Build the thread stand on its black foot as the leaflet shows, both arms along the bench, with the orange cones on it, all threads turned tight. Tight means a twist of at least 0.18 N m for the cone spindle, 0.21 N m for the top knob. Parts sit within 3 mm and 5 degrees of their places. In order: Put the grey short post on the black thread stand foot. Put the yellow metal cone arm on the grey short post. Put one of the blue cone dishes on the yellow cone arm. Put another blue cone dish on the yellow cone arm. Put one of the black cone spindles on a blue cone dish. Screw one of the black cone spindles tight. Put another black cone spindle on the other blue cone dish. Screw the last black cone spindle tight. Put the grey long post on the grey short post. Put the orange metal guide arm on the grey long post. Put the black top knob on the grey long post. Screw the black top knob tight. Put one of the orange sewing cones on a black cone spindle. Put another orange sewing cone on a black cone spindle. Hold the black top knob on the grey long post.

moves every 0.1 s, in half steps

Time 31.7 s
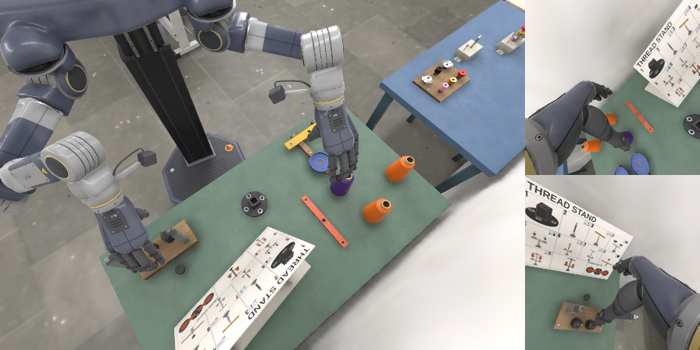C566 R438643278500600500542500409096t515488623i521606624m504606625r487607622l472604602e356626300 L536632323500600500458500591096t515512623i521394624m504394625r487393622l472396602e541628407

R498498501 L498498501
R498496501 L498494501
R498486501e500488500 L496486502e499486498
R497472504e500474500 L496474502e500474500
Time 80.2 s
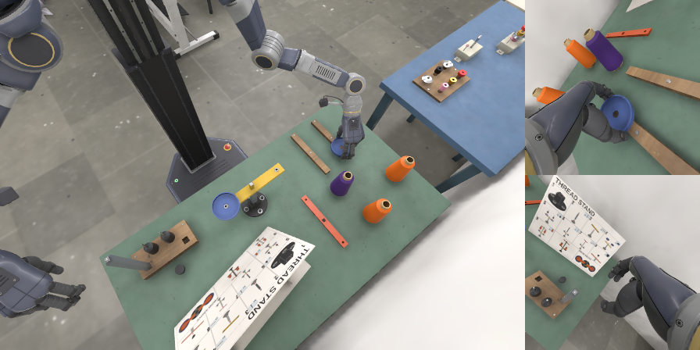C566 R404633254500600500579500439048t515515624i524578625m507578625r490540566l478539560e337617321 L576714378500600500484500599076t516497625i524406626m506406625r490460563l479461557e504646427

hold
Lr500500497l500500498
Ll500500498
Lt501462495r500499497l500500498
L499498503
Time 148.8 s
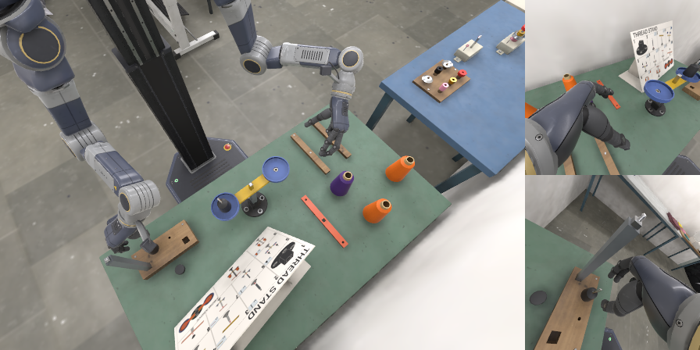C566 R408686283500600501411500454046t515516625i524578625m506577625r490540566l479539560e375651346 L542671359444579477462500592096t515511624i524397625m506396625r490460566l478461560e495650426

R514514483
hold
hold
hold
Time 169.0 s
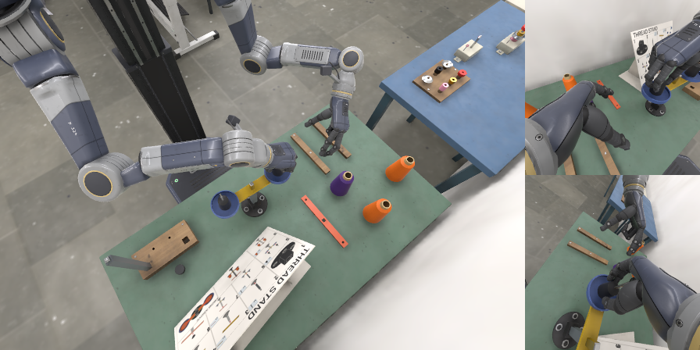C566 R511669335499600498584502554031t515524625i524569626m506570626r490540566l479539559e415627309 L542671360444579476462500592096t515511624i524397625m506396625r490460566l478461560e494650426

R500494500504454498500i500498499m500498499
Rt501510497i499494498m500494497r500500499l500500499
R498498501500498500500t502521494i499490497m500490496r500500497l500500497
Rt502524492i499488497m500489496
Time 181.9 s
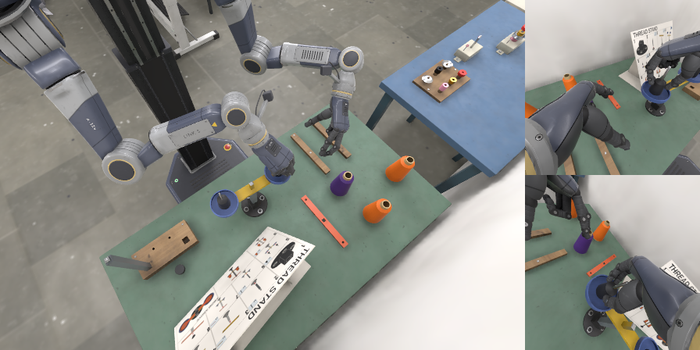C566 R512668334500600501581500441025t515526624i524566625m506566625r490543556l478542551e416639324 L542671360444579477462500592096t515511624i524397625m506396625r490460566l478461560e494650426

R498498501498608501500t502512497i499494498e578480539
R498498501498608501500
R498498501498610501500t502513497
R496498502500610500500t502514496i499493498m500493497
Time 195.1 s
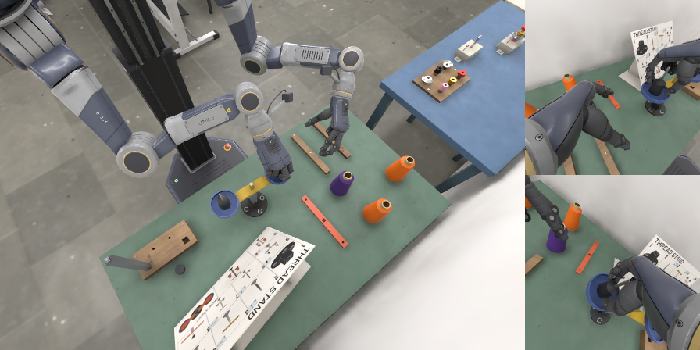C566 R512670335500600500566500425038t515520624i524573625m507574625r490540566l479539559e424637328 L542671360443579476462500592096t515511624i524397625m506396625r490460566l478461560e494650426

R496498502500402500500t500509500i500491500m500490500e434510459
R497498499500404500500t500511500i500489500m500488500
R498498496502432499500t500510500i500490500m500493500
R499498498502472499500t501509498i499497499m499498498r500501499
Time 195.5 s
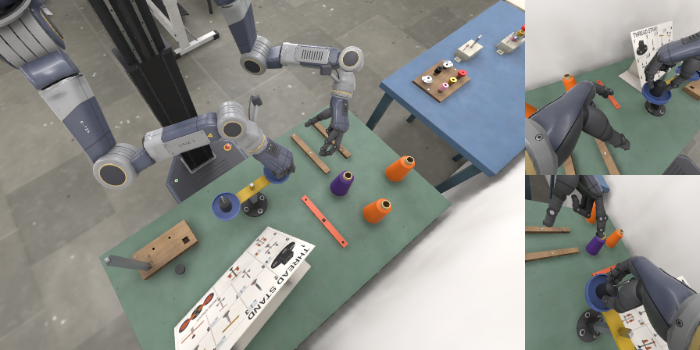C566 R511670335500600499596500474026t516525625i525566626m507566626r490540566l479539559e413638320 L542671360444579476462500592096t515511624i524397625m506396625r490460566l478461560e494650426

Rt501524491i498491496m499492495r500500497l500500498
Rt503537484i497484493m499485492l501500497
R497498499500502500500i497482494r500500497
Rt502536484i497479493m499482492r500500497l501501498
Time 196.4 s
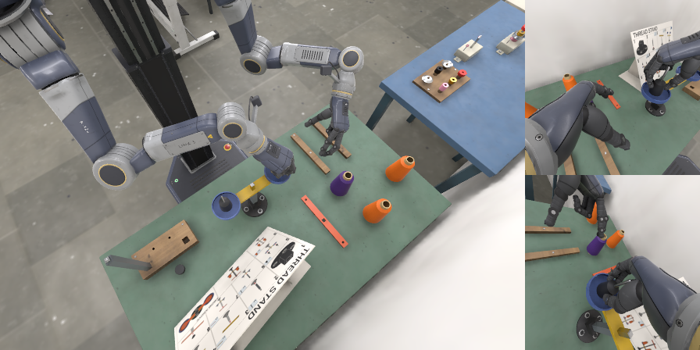C566 R511670334500600499596500474023t515528624i523568625m504566625r490540559l479540554e412638320 L542671360444579476462500592096t515511624i524397625m506396625r490460566l478461560e494650426

R497498499500508500500
R497498499500520500500
R496498502500524500500t502535484r500501499l500501498
R497500504500526500500
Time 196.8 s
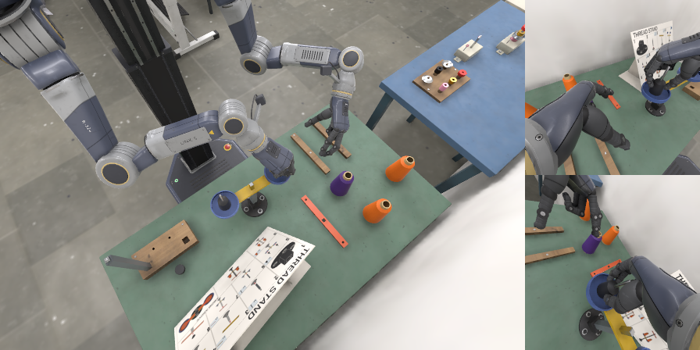C566 R511670334500600500593500462023t513528624i524567625m504566625r490541557l478541552e414638322 L542671360444579477462500592096t515511624i524397625m506396625r490460566l478461560e494650426

R498500501499526498500
R497498499500526500500r499501499
R496498500500526500500
R496500500500526500500t509536484r499502499e518494504
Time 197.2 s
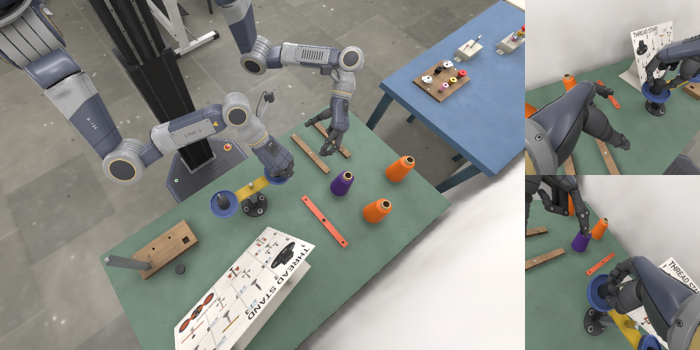C566 R512670334501600499583499444023t509528623i524566625m505566625r490542556l478542551e416639324 L542671360444579476462500592096t515511624i524397625m506396625r490460566l478461560e494650426

R496500502500526500500
R497498499500526500500
R496498500500526500500
R496500502501526502500
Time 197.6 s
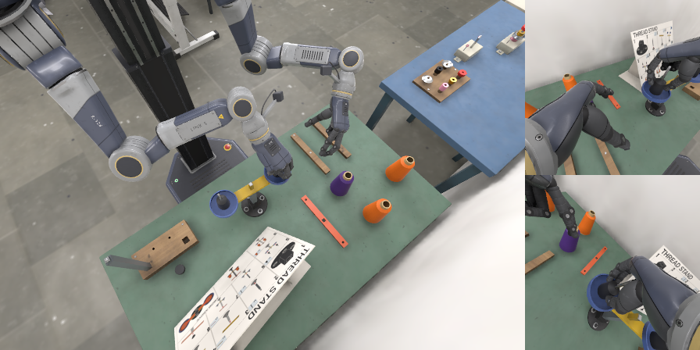C566 R512670334501600500572499431023t510528623i524566625m505566625r489543556l478542550e420638326 L542671360444579476462500592096t515511624i524397625m506396625r490460566l478461560e494650426

R496500502501526502500t511536484
R496498500500526500500
R496498500500518500500
hold
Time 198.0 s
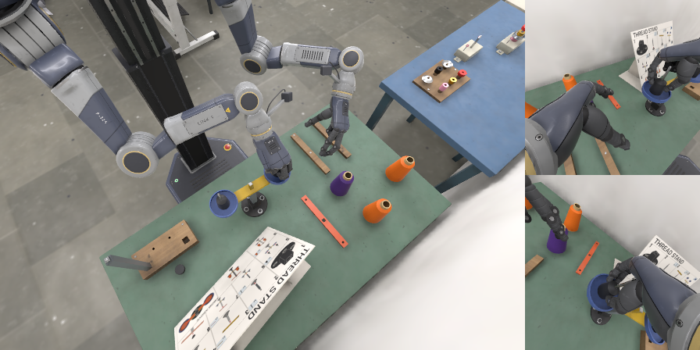C566 R512670334501600499558499419023t509528623i524566625m505567625r489543556l478542550e424637328 L542671360444579476462500592096t515511624i524397625m506396625r490460566l478461560e494650426

hold
R496500500500510500500t513536484
R496500500500518500500
R496500502500520500500
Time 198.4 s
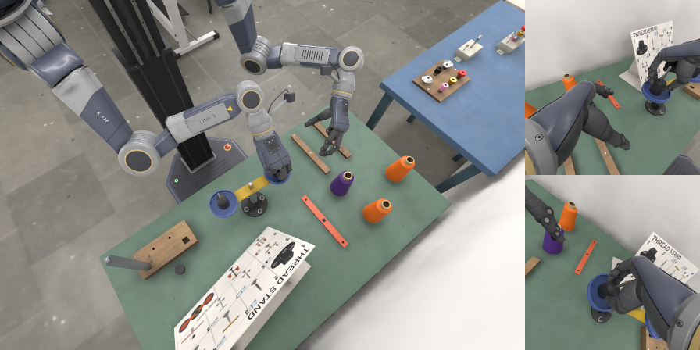C566 R511670334501600499552499415023t510528624i524566625m505566625r489543556l478542550e425637329 L542671360444579476462500592096t515511624i524397625m506396625r490460566l478461560e494650426

R498500501500518500500
hold
R496498500501504502500
Rt514537484i496480493
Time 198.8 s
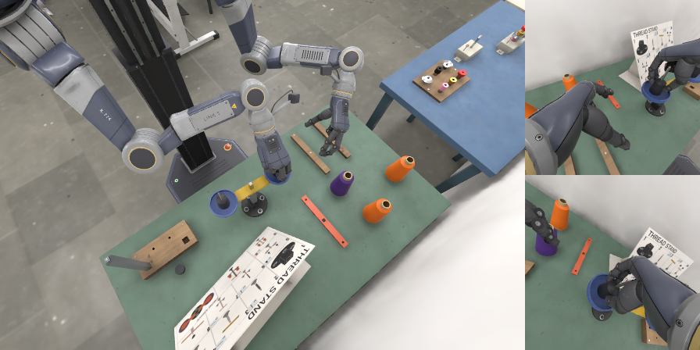C566 R512670334500600499546499411023t510528623i525566625m505566625r489543556l478542550e427636330 L542671360444579476462500592096t515511624i524397625m506396625r490460566l478461560e494650426

R496498502500502500500
hold
R496500502500504500500
R496500500500510500500
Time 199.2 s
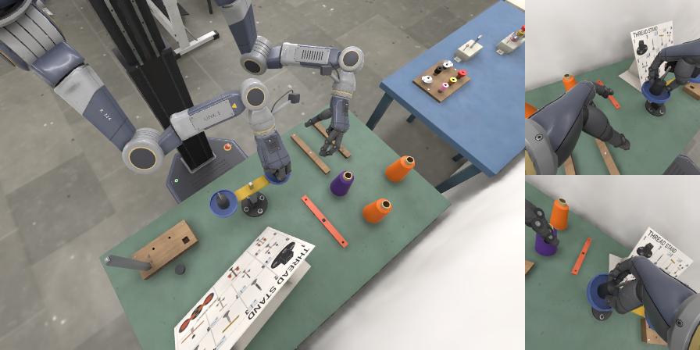C566 R512670334500600499545499411023t510528624i524566625m504566625r489543556l478542550e427636330 L542671360444579477462500592096t515511624i524397625m506396625r490460566l478461560e494650426

R496498500500516500500
R496498500500520500500t515537483i497479492
R496500500500518500500
R496500502501512502500
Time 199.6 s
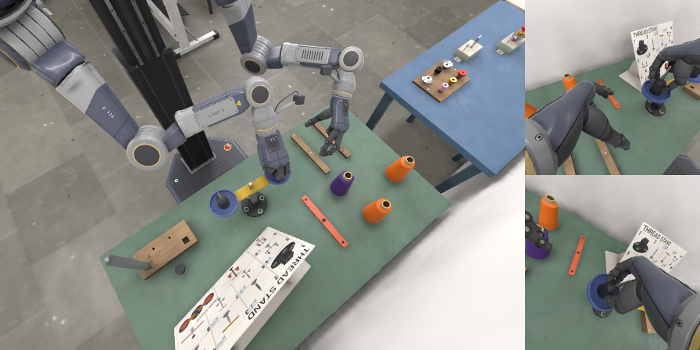C566 R512670334501600499534499406023t510528624i525566625m505566625r489543556l478542550e430635332 L542671360444579476462500592096t515511624i524397625m506396625r490460566l478461560e494650426

hold
hold
R496498500t516537483i495479492m501482493
hold
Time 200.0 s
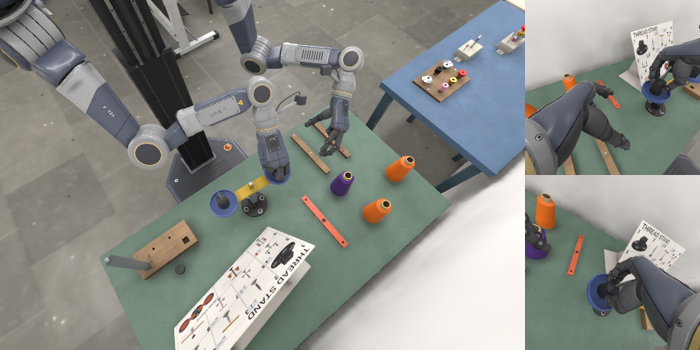C566 R512670334500600499533499406023t511528624i525566625m505566625r489543556l478542550e431635332 L542671360444579476462500592096t515511624i524397625m506396625r490460566l478461560e494650426

hold
R496500502502502499500
Rt511524492i497487496m500489496
Rt502504499i500498499m500498499
R497498499500504500500t500499500i500501500m500501500
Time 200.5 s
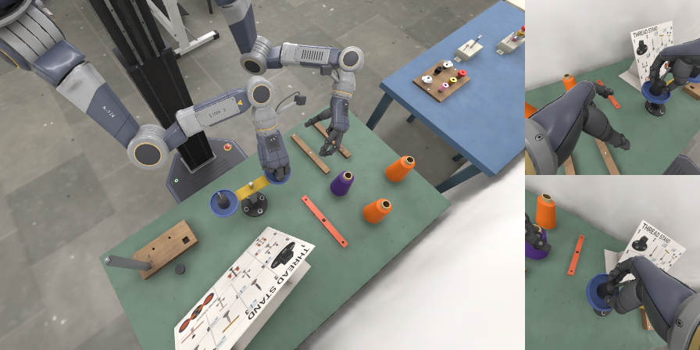C566 R511670335500600499533499406025t511527624i524567625m506567625r489543556l478542550e430635332 L542671360444579476462500592096t515511624i524397625m506396625r490460566l478461560e494650426

Rt500498500i500502500m500503500
Rt501497500i500503500m500504500
Rt501493500i500506500m500506500r500499501l500499501
R496500502499482498500t503494500i500507500r500499502l501497503
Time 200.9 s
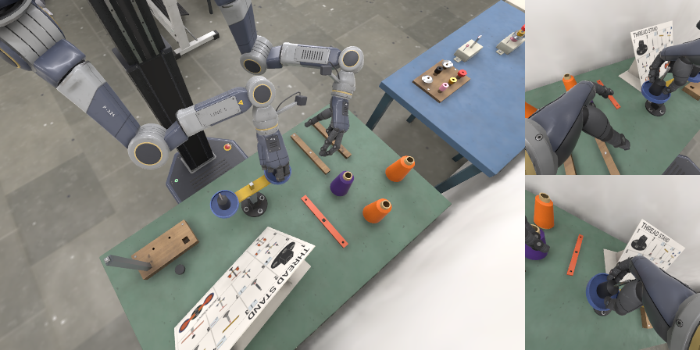C566 R511670334500600499531499405033t511523624i524571625m506571625r490543556l478542551e431635332 L542671360444579476462500592096t515511624i524397625m506396625r490460566l478461560e494650426

R496500500500442500500i499504500r500498506l500499504e455514468
R496498500500412500500t503509500i499492500m500492500r500498509l501499508
R497498499500400500500t502512500i500488500m500488500
R497498499500414500500t501512500i500488500m500489500e446506464
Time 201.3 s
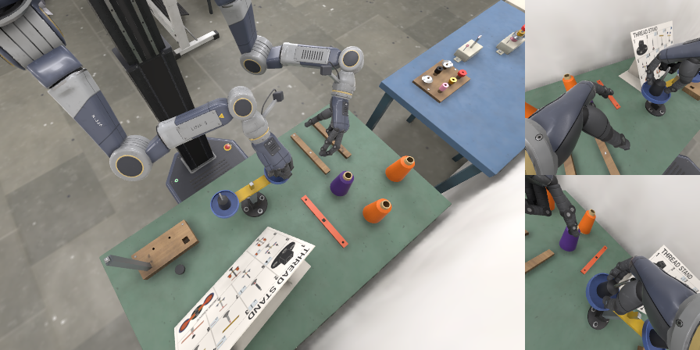C566 R511670334500600499579500438028t514525624i524568626m506567625r490540565l479539558e418639325 L542671360444579476462500592096t515511624i524397625m506396625r490460566l478461560e494650426

R498498501499454498500t501505499i500498499m500499499
Rt501521493i498492497m499495496r500500498l500500498
Rt502535485i497485494m499488493r500500497
Rt502535484i498482493m499485493l501500497
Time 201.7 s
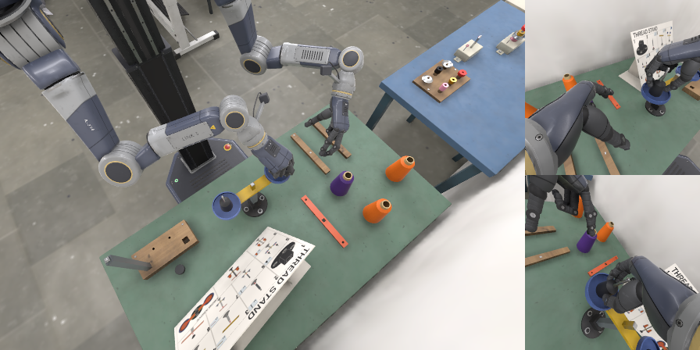C566 R511670335500600498589499455024t516528624i523569625m506566625r490540564l478539558e415639322 L542671360443579476462500592096t515511624i524397625m506396625r490460566l478461560e494650426

R497496499500502500500t502535485i498478493m500483493r500500497l501501497
Rr500500497
Rt501535485l500500498
Rr500501497l500500498
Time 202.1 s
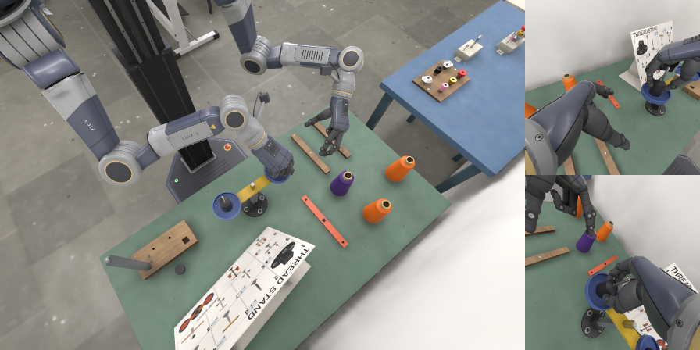C566 R511670335500600499589499454023t516528624i525568625m506565625r490540561l479540555e415638322 L542671360444579476462500592096t515511624i524397625m506396625r490460566l478461560e495650426

hold
Rt501536484i496480493r500501497l500501498
R498500501502504499500
R498500501502514499500
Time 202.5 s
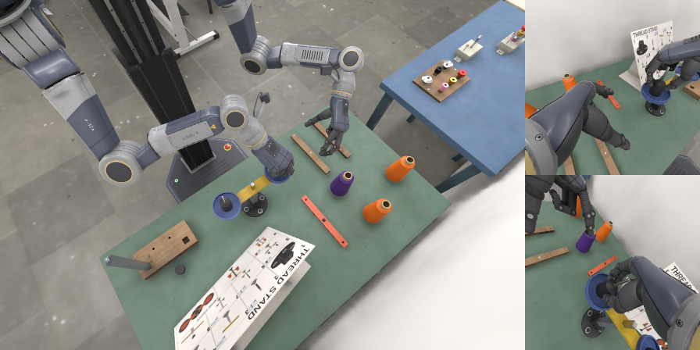C566 R511670335500600499588499453023t516528624i524568625m506565625r490541557l478541552e415639323 L542671360444579476462500592096t515511624i524397625m506396625r490460566l478461560e495650426

R498498501500522500500i497479493r500501499l500501498
R498498501500524500500
R497498499499526498500
R496500500499526498500
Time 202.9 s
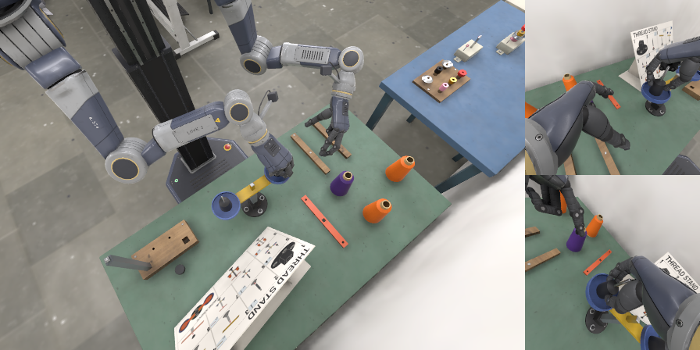C566 R512670334501600499578499438023t511529624i524567625m506566625r490542557l478542551e418639325 L542671360444579476462500592096t515511624i524397625m506396625r490460566l478461560e495650426

R496500502500526500500
R496498502500526500500t508535485i497481493m499481492r500501499
R496498500500522500500
Rt511535484
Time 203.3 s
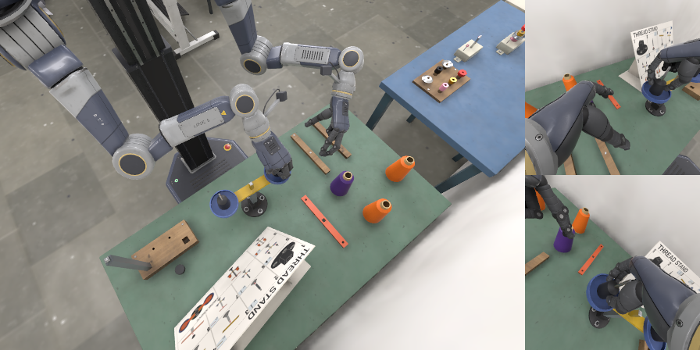C566 R511670334501600498565498424022t508529623i525566625m506567625r490543556l478542550e422638327 L542671360444579476462500592096t515511624i524397625m506396625r490460566l478461560e494650426

hold
Rt513535485
hold
Rt514536484
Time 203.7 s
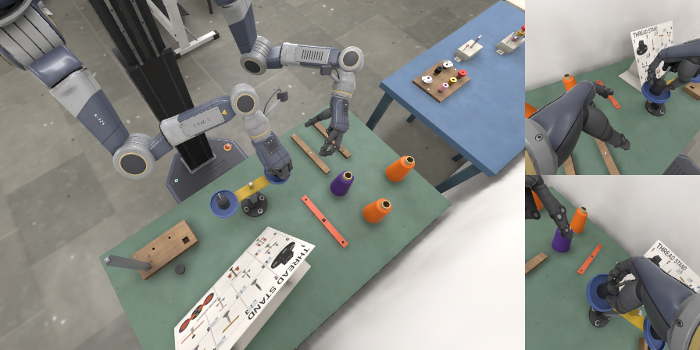C566 R511670334501600498565498424022t509529623i525566625m506566625r490543556l478542550e422638327 L542671360444579476462500592096t515511624i524397625m506396625r490460566l478461560e494650426

hold
R496500502
hold
Rt515536484i496481493
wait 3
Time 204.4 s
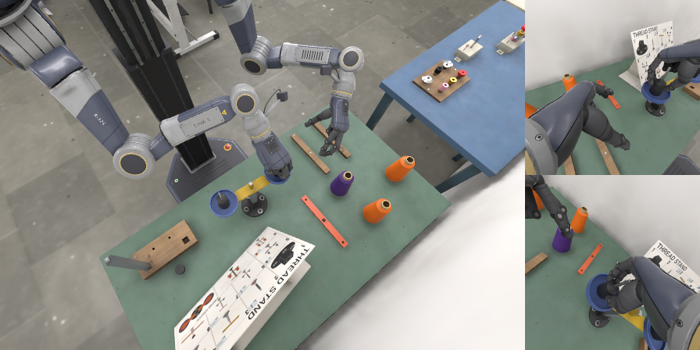C566 R511670335501600498565498424023t510529623i524566625m506566625r490543556l478542550e422638327 L542671360444579476462500592096t515511624i524397625m506396625r490460566l478461560e494650426

R495500503501496502500t516537483
R493500504501488502500
R492498507500478500500
R492498507500470500500e478502485
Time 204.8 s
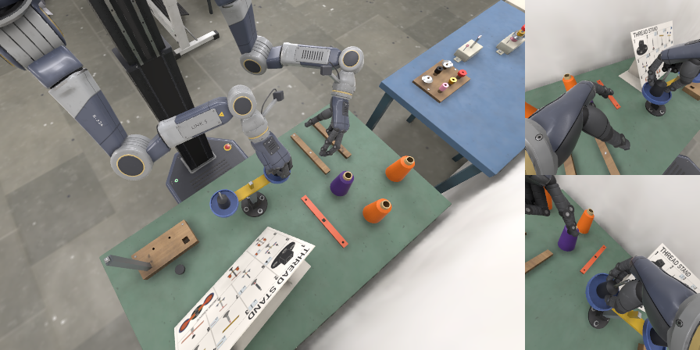C566 R511670335500600498573498431023t512528624i524567625m506566625r490543556l478542550e419639327 L542671360443579476462500592096t515511624i524397625m506396625r490460566l478461560e494650426

R494498506500474500500
R496498505500484500500
R496498505502492499500t511537483i496479492m500483492
hold
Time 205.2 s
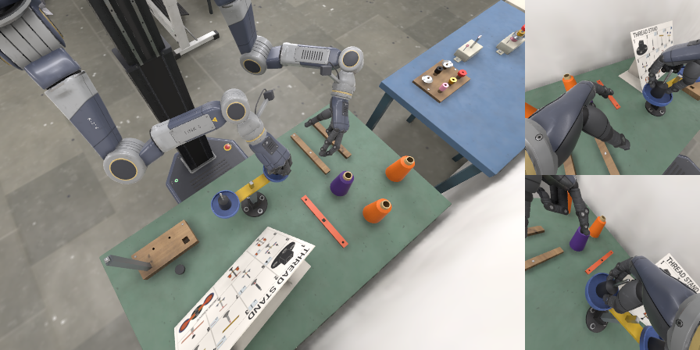C566 R510670336501600498582498443023t515528624i524568625m506565625r490543556l478542550e416639325 L542671360444579477462500592096t515511624i524397625m506396625r490460566l478461560e494650426

hold
hold
Re510484481
R499498503e514470463
Re517458447
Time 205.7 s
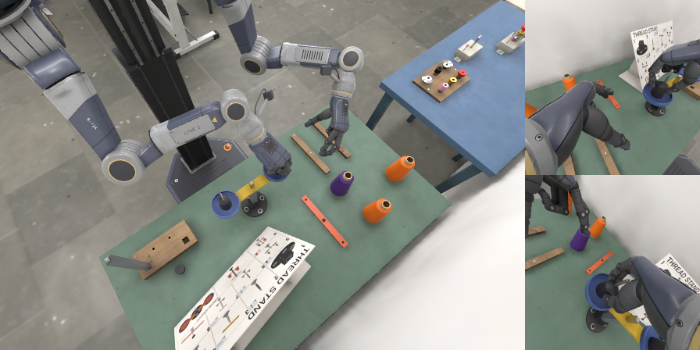C566 R510670336501600499582498443024t515528624i523568625m506565625r490543556l478542550e417637321 L542671360444579476462500592096t515511624i524397625m506396625r490460566l478461560e494650426

Re516460455
Re516460462
Rt509537483i498479493
R496498500
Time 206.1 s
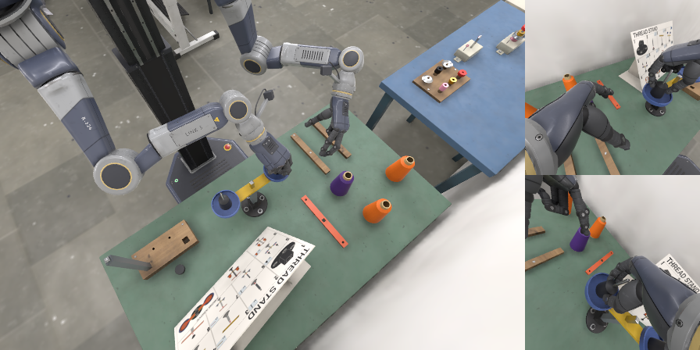C566 R510670336501600498582498443023t516528624i523568625m506565625r490543556l478542550e419629313 L542671359444579477462500592096t515511624i524397625m506396625r490460566l478461560e494650426

Re504494495
hold
hold
Rt507533487i497481494m499485494
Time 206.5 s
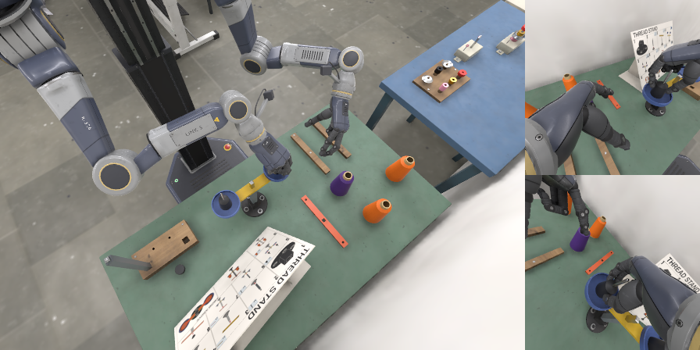C566 R510670336501600499582498443023t516528624i524568625m506565625r490543556l478542550e419629312 L542671360443579476462500592096t515511624i524397625m506396625r490460566l478461560e494650426

Rt503516496i498491498m500493498
R496498502t500499500i500501500m500501500
Rt500498500i500502500m500502500
Rt501498500i500503500m500503500
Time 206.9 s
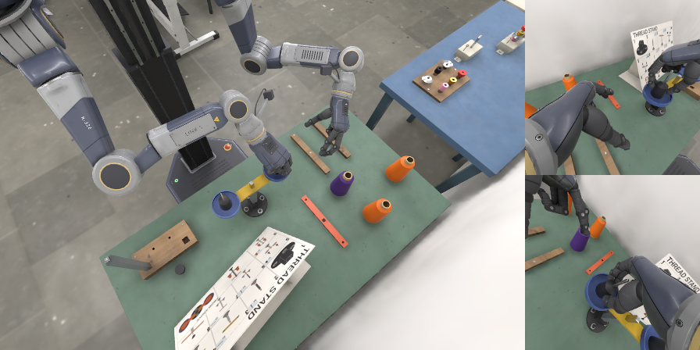C566 R510670336501600499582499443028t515525624i524570625m506567625r490543556l478542550e419629313 L542671360444579476462500592096t515511624i524397625m506396625r490460566l478461560e494650426

Rt501497500i500503500m500504500
Rt501490500i500509500m500509500r500499502l500499501
Rt500491500i500507500m500509500r500498506l501498505
Ri500503500r500499505l501498504
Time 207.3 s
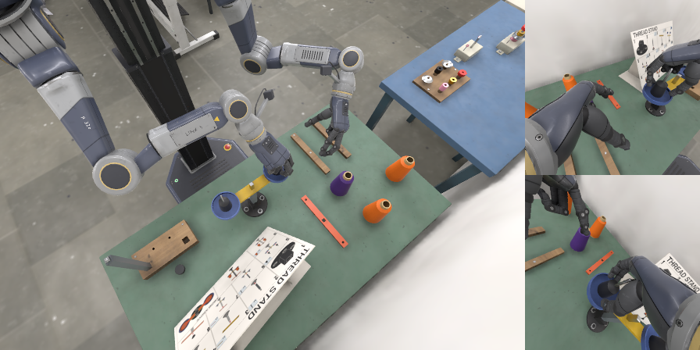C566 R510670336501600499582499442045t516517624i524578626m506576625r490541560l478540553e419629313 L542671360444579476462500592096t515511624i524397625m506396625r490460566l478461560e494650426

Rt499498500m500502500r500499503l501499506
Rr500498504
Rl500500504
Rl500500502
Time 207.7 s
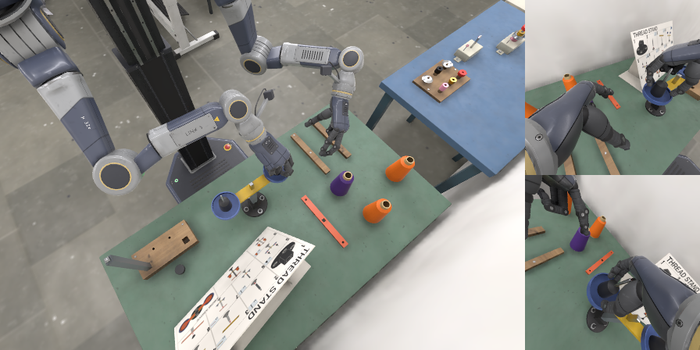C566 R510670336501600499582499442046t515516624i524577626m506577625r490539564l479539558e419629313 L542671360444579476462500592096t515511624i524397625m506396625r490460566l478461560e494650426

R497498499501500502500r500500502
Rr500501501
R498498501r500501501
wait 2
R497498499
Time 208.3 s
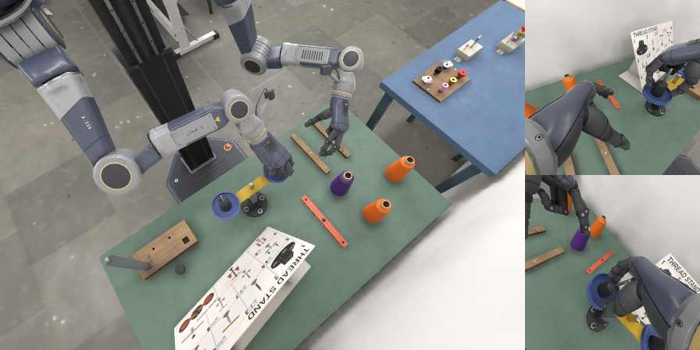C566 R510670336500600499582500442046t515516624i524577626m506577625r490540566l479539559e420628313 L542671360444579476462500592096t515511624i524397625m506396625r490460566l478461560e494650426

R497494499
R497488499
R498474501
R498460501
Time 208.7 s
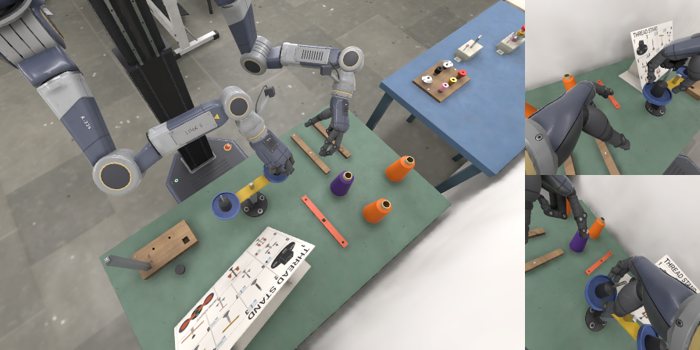C566 R510667336500600499582500442046t515516624i524577626m506577625r490540566l479539559e420628312 L542671360444579476462500592096t515511624i524397625m506396625r490460566l478461560e494650426

R496448502
R496440502
R498444501
R496456502t500502500i499498500m500498500e515478490
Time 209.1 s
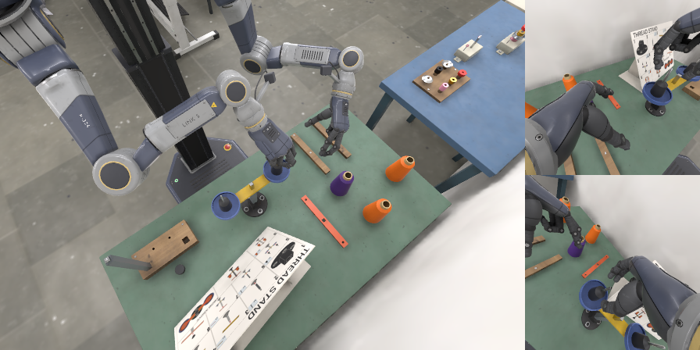C566 R510655336500600499582499442046t515516624i524577626m506577625r490540566l479539559e424624311 L542671360444579476462500592096t515511624i524397625m506396625r490460566l478461560e494650426

R496472500t500505500i499495500m500495500
R494486497t500502500i500499500m500499500
R480494488503502496500t501513498i500494499m500494499r500500499l500500499
R464498476508502493500t500501500i500499500m500499500r500500501l500500501
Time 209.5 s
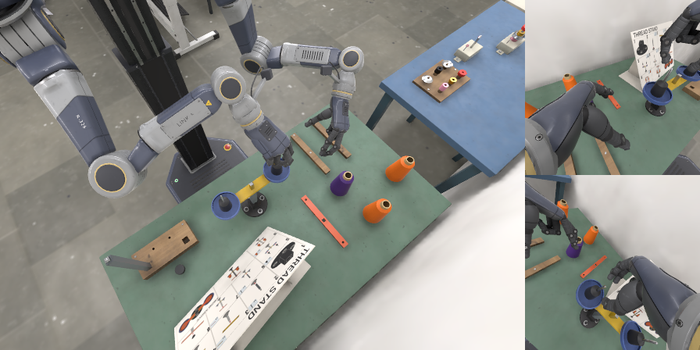C566 R508652334502600501581499442033t516524624i524572625m506572625r490540565l478539559e423623309 L542671360443579476462500592096t515511624i524397625m506396625r490460566l478461560e495650426

R442500461512504489500t501510498i499494499m500494499r500500499l500500499
R423500447515506485500t499497500i500501500m500501500r500500501l501500501e387540489
R411498442516506484500e368542501
R408500441518504483500t499495501e363544520
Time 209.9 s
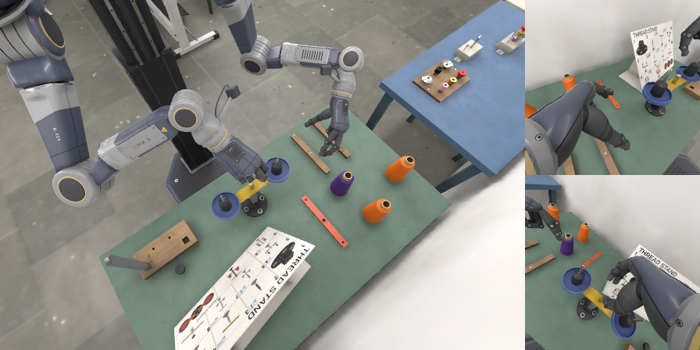C566 R491651323513598512579497438034t515523624i523571625m506572625r490540566l479539560e399632307 L542671359444579476462500592096t515511624i524397625m506396625r490460566l478461560e494650426

R437500459514504488500e405530522
R475498484e466510512
R496500497
hold
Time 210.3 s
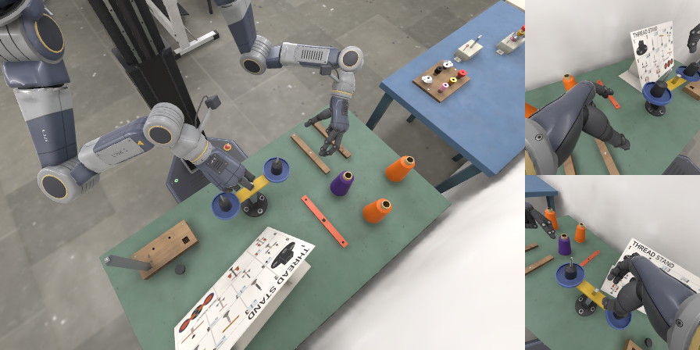C566 R486651319517597516578497437036t515521624i524572625m506572625r490540566l479539560e386636311 L542671360444579476462500592096t515511624i524397625m506396625r490460566l478461560e494650426

hold
hold
R455498472508502493500
R417500445515504485500e391526555
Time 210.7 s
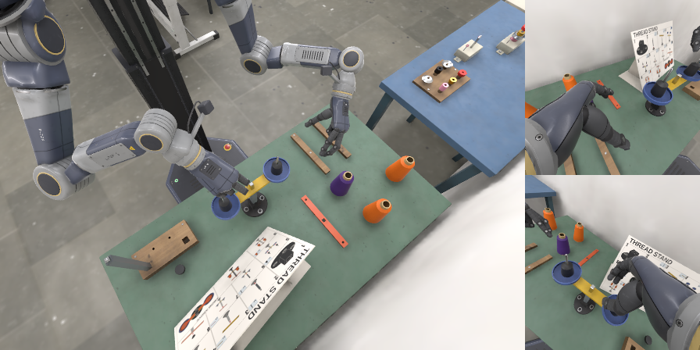C566 R483652317519596519577497437036t515521624i524572625m506572625r490540566l479539560e381637313 L542671360443579477462500592096t515511624i524397625m506396625r490460566l478461560e494650426

R404500437519506480500e384522571
R405498438520506482500e401512573
R406500437518506483500e418502568
R408502436518506483500
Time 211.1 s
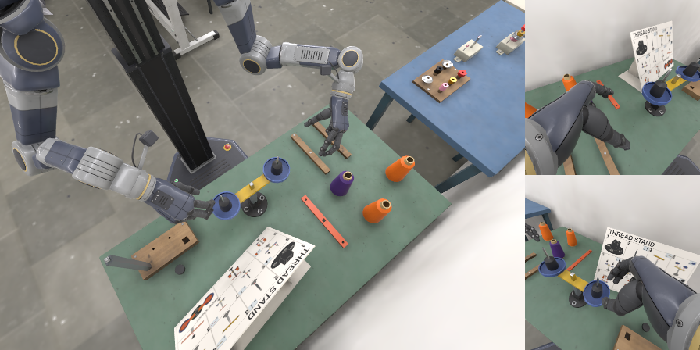C566 R460651302535588532573495432036t515521624i524572625m506572625r490540566l479539560e358640329 L542671360444579476462500592096t515511624i524397625m506396625r490460566l478461560e495650426

R408502436519506485500
R407500439518506483500
R407502439520506482500
R407502439520506482500
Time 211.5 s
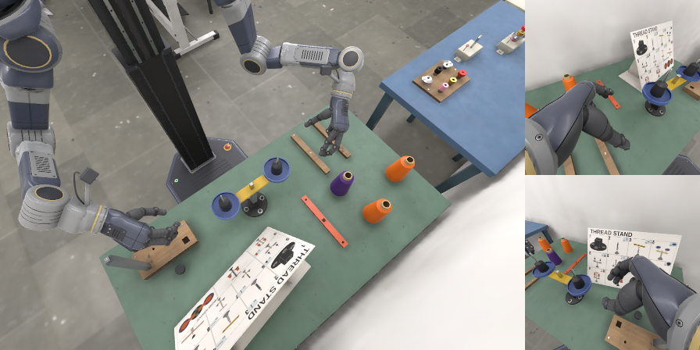C566 R440652288548577542569496428036t515521624i524572625m506572625r490540566l479539560e349639340 L542671360444579476462500592096t515511624i524397625m506396625r490460566l478461560e495650426

R407502439518506483500e480486504
R408502441518506483500e479482491
R410502440518506483500
R410502440518506483500
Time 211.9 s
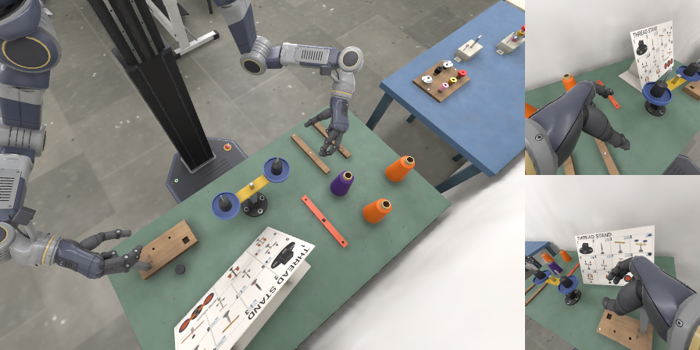C566 R420652274560563549565497424036t515521624i524572625m506572625r490540566l479539560e345636340 L542671359444579477462500592096t515511624i524397625m506396625r490460566l478461560e495650426

R412504443518504483500
R418510447519504485500e490474460
R433528457514504488500e496478463
R450550468509504491500e507490471
